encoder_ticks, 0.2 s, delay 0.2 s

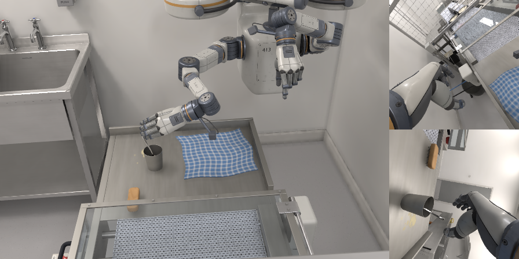R joints 95 44 -96 61 29 -107 33, 491 -493 1057, -57 -62 -54, 71 -71 7, 67, tips 15 7 125, 21 89 126, 4 90 126, -13 90 122, -28 88 109. L joints 119 -4 -77 53 75 -95 56, 519 -70 1204, 0 -1 -100, -100 -1 0, 46, tips 15 -4 124, 15 -85 125, 6 -44 74, -10 -40 66, -22 -39 60. Torso joints 552. Camera 1611 -376 1837, -82 2 -58, 5 100 -5
3130,2553,955,2746,2374,833,2418,67,15,7,125,21,89,126,4,90,126,-13,90,122,-28,88,109,3397,2005,1167,2650,2903,966,2684,46,15,-4,124,15,-85,125,6,-44,74,-10,-40,66,-22,-39,60,552

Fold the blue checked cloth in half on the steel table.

3137,2680,1029,2959,2474,859,2427,41,15,22,124,20,77,125,4,79,125,-12,77,122,-28,78,109,3408,2022,1050,2788,2977,1032,2848,33,15,-13,124,15,-77,125,6,-44,75,-10,-41,66,-21,-39,60,552
